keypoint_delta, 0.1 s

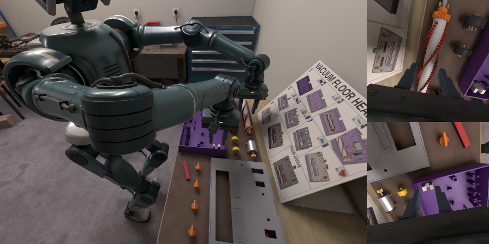R 102 433 388, 0 100 0, -98 0 19, 31. L 263 455 581, 0 100 0, -99 0 15, 48. Base. Camera 507, -3 66 75, 100 4 0

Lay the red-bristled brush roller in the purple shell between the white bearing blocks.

R503494493506500486493500513 L500509500500500500500500500 B500500500
